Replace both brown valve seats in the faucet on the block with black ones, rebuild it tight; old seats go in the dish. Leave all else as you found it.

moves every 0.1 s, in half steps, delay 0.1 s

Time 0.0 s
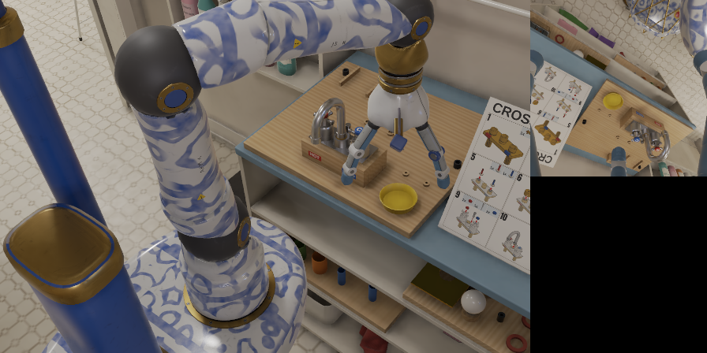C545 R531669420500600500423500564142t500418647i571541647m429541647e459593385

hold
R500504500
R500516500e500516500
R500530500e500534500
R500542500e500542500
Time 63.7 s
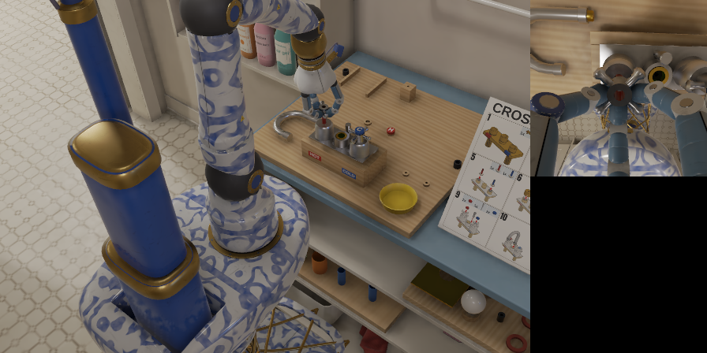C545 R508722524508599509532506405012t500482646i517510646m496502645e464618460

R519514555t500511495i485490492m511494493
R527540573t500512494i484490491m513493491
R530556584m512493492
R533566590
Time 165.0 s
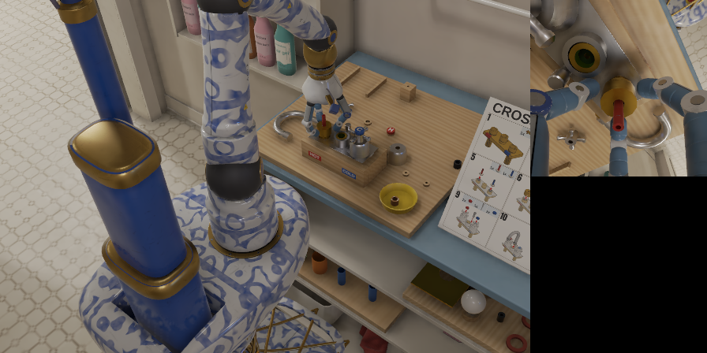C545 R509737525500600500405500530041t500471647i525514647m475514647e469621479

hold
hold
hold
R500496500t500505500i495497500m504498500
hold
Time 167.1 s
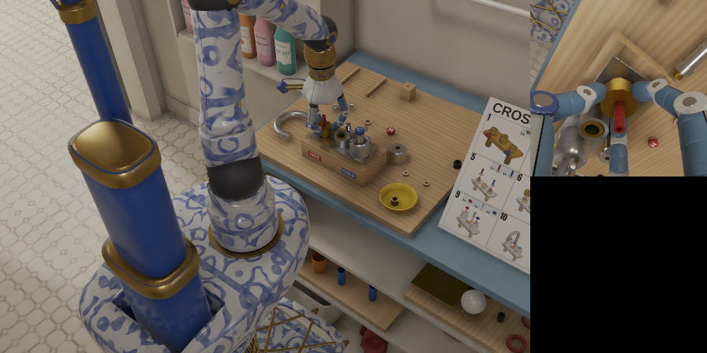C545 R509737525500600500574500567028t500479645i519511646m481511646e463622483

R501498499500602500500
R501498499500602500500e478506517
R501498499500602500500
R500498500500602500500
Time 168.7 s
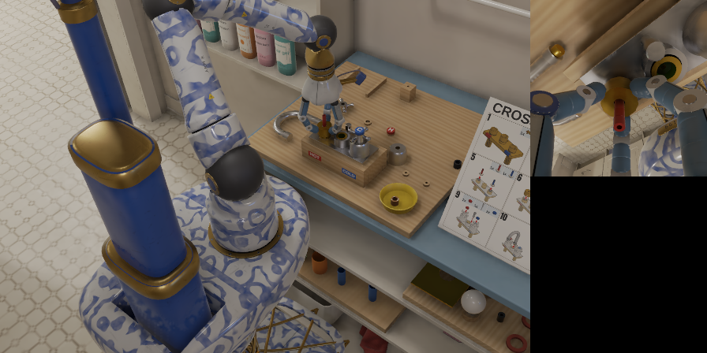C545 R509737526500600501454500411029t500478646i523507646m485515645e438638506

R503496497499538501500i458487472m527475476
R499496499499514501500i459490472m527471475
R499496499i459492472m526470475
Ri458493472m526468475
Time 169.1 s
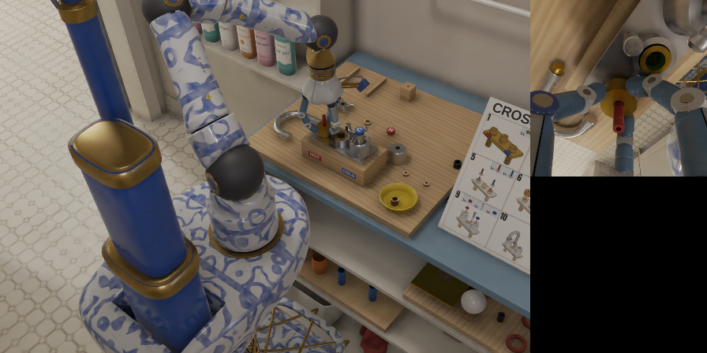C545 R509737526500600500440500420028t500478646i521504646m485517645e437640509

R499496499500506500500
R499496499500524500500t501528484i458494472m525467474
R499496499500546500500t501528484i457495472m525466474
R499496499500556500500t501528484i457496472m524465474
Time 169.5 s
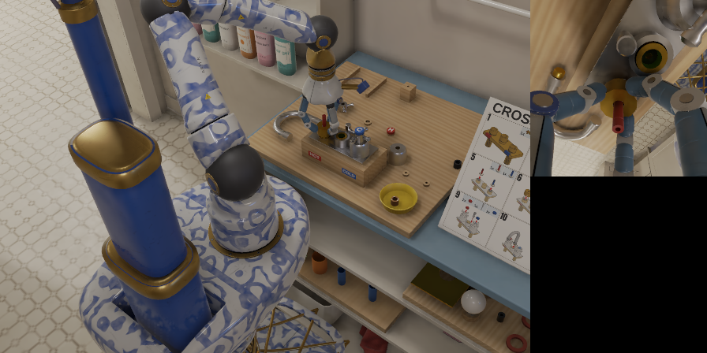C545 R509737525500600500427500431028t500478646i521504646m485518645e436642510

R497496500500554500500
R497496500499534501500t501528484i457499473m523462473
R497496500499514501500
Rt501528484i457502473m521459472
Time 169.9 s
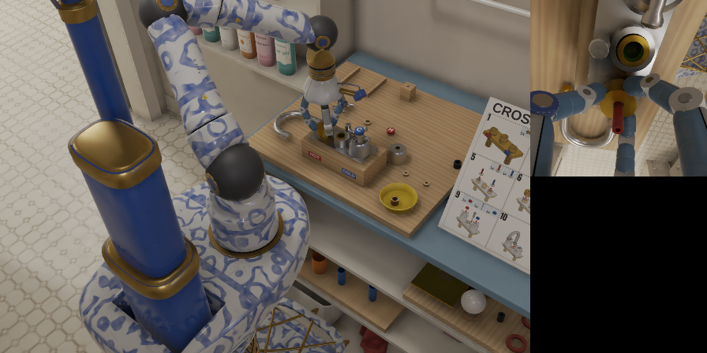C545 R509737525500600500413500451028t500478646i521502646m486519645e434646513

Rt501528484i456503473m520458472
Rt501522489i463497477m523466476
Rt500508497i487500495m508491496
Rt500499500i500501500m500501500
Rt500499500i501502500m498500500
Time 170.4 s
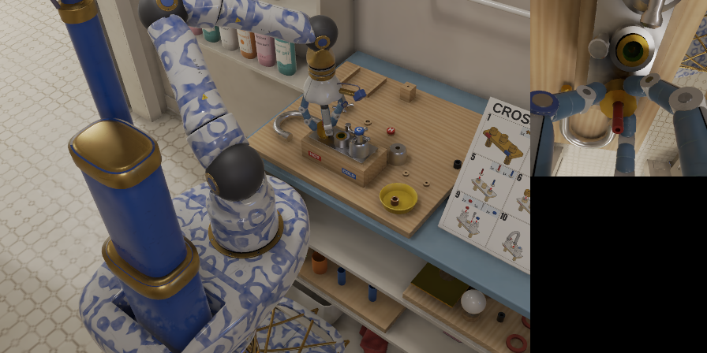C545 R509737526500600500413500451030t500477646i522501646m487520645e434646513

Rt500499500i500502500m497500500
Rt500499500i500502500m497500500
Rt500495499i504506500m494501500
Rt500488500i511511500m487500501
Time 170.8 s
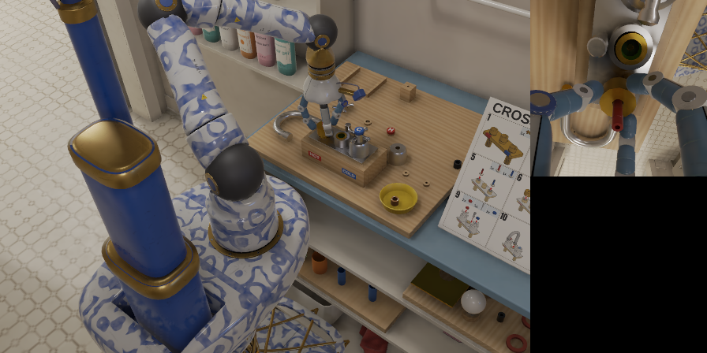C545 R509737525499600500412500452035t500474646i524504646m484521646e434646513

Rt500483500i513515500m483502501
Rt500489501i509512501m486501501
Rt500495500i504507500
Ri501503500m496499500
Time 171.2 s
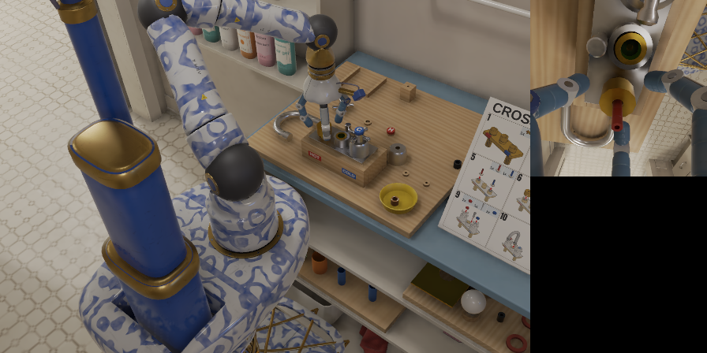C545 R509737525499600500412499452064t500459647i536518647m467522647e434646513

R500496500
R500474500500496500500i500501500
R503450500500488500500m499500500
R513432496500466500500
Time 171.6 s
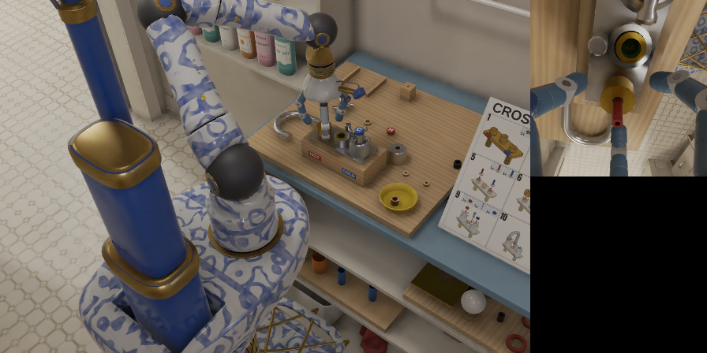C545 R509733525500600500413500450066t500459646i536520647m465521647e433644510

R527422492500442500500
R539434491500426500500
R549452489500418500500
R556472488499414499500
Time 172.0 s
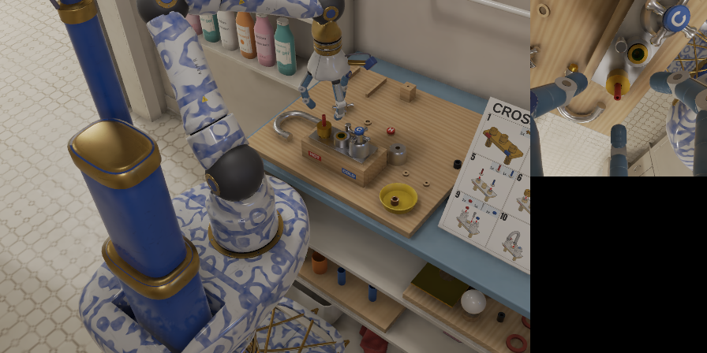C545 R516718524500600500445500416067t500459646i536521647m464521647e442633501

R558486486499414499500
R559500488500416500500
R561514486500416500500
R562528485500414497500
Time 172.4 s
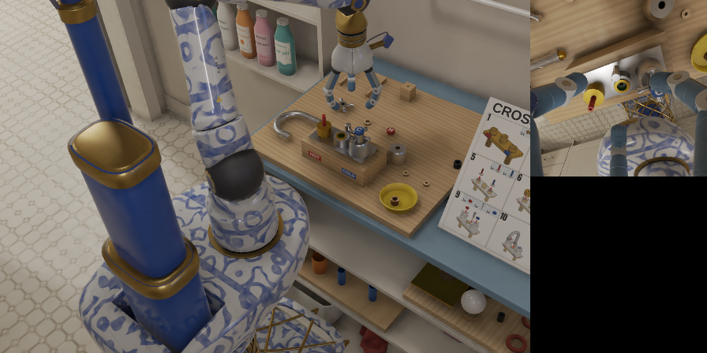C545 R529716521499600500507500400067t500459646i536521647m464521647e458627495

R563540486500414497500
R563558486501418499500
R563576486501420499500
R555588486501432499500
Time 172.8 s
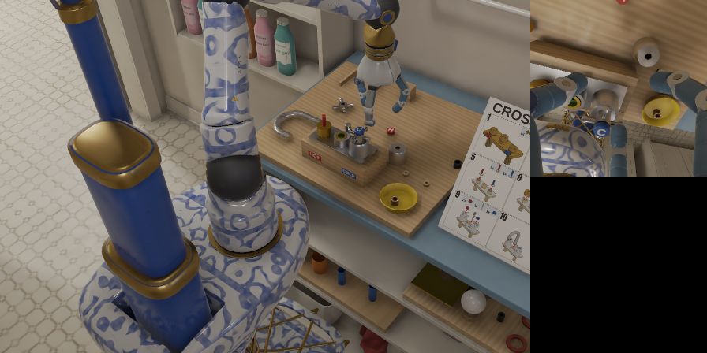C545 R543727518500600500566500425067t500459646i536521647m464521647e474630499

R544590489501450499500e559538537
R527572492501468499500
R515552495501482499500
R506526497
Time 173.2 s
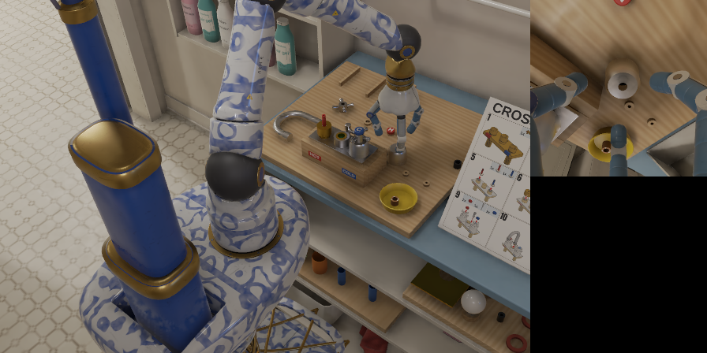C545 R551744516499600500588501452067t500459646i536521647m464521647e485637505

hold
hold
R500500500
R500502500t500502500i498499500m502499500
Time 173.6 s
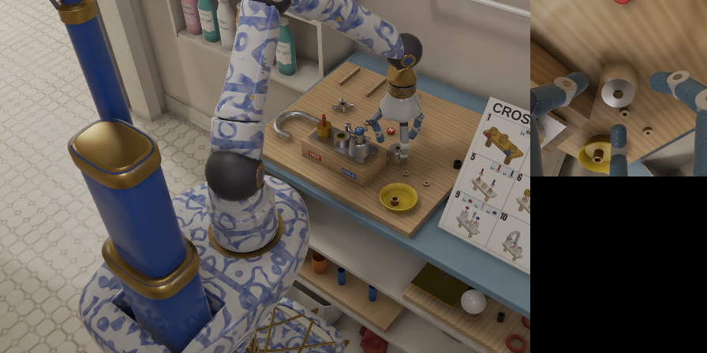C545 R552746516500600501588500453067t500459646i536521647m464521647e485637506

R499510499499500499500t500504500i496498500m504497500
R499520499t500504500i496498500m504497500
R500526500t500505500i496498500m504497500
R500524500t500505500i496498500m505498500
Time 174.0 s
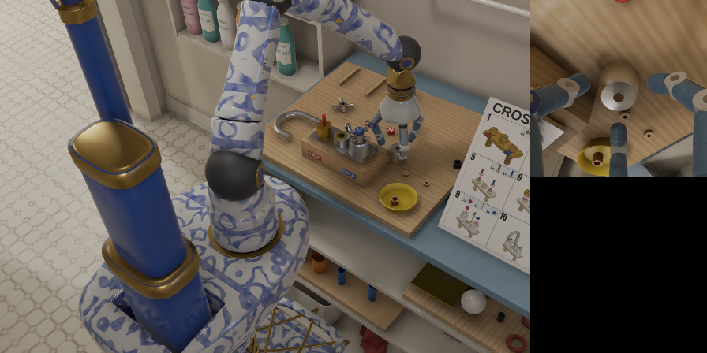C545 R551749516501600500588499453059t500462646i533519647m468518647e486639507

R499516499t500504500i496498500m505498500
R499508499t500504500i496497500m505498500
Rt500504500i496497500m504497500
Rt500504500i496498500m504497500
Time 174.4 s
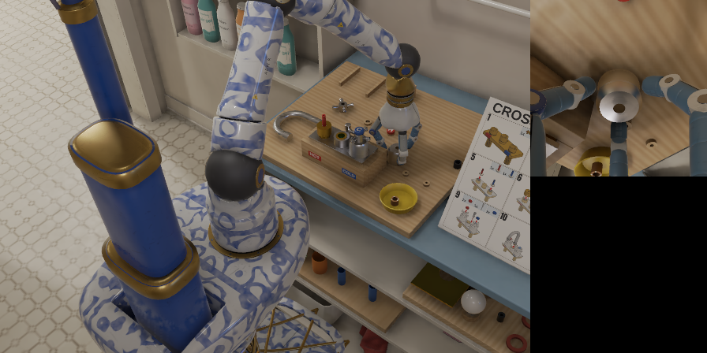C545 R551753516501600500588499453048t500468646i528516647m473516647e487640508

Rt500504500i496498500m504497500
Rt500504500i496498500m505497500
Rt500502500i497498499m504498499
Rt500506498i491495497m510495496
Rt500511495i485491493m516491492
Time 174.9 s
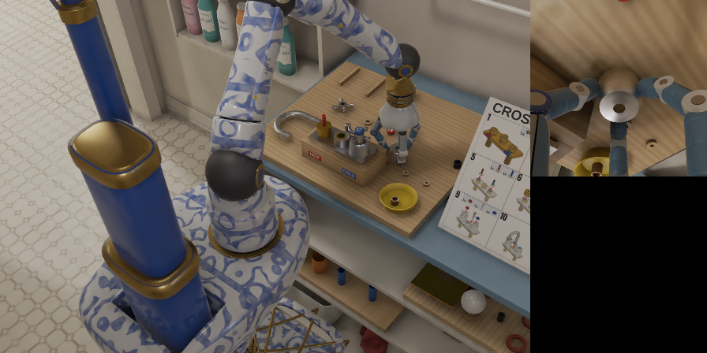C545 R551752516501600500588499453041t500471647i525514647m476514647e487640508

R500498500t500513495i483491492m517490492
R500480500
R500458500i484492493
R494436500
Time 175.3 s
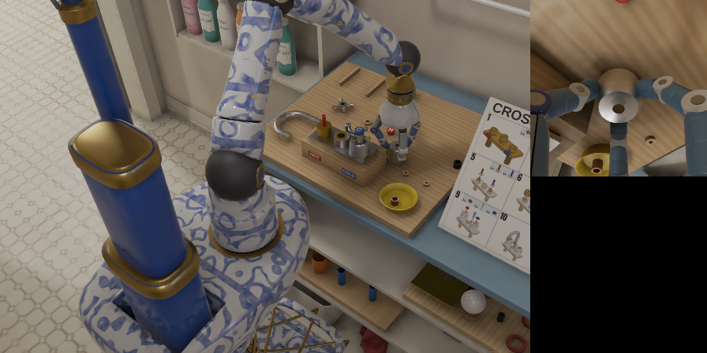C545 R551748516501600500588499453039t500472646i524513646m477513646e485638506

R489420503499500501500
R475410506
R456404511
R431416517
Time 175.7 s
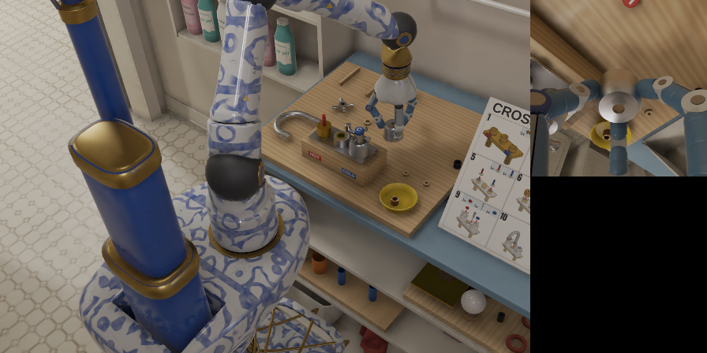C545 R545729517501600500588499453039t500472646i524513646m477513646e475629496

R411436520
R397462523e446466426
R392482526e462474427
R399498525
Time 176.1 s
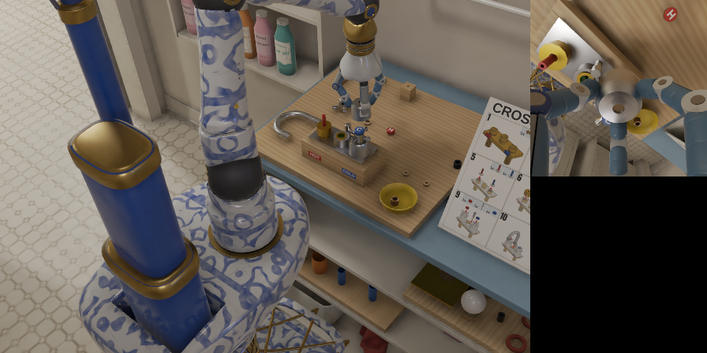C545 R524719522501600500588499453039t500472646i524513646m477513646e464621479

R414506520
R438504515
R461500509
R480500503
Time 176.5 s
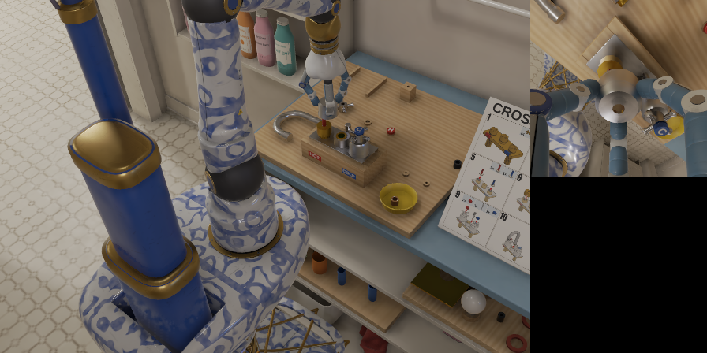C545 R510720525501600499588499453039t500472646i524513646m477513646e465619470

hold
hold
R500498500501500501500m515490493
hold
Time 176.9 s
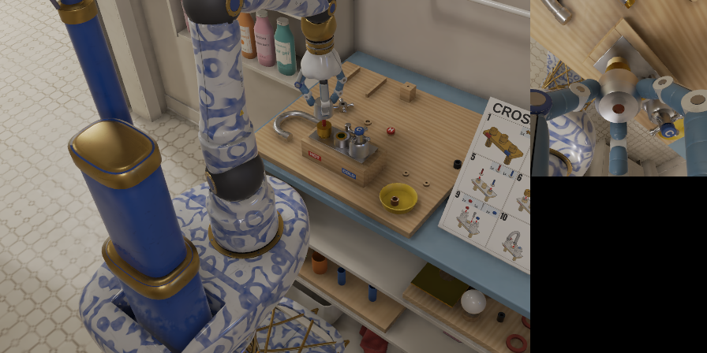C545 R509720525500600499588500453039t500472646i524513646m477513646e465619469

hold
R500514500
R501530499
R501540501
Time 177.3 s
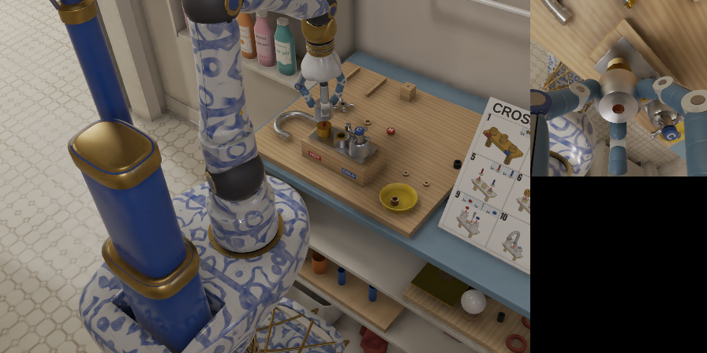C545 R509724525500600500588500453039t500472646i524514646m477513646e463620473

R500544500
R500536500
R501522499
R501510499500500500500
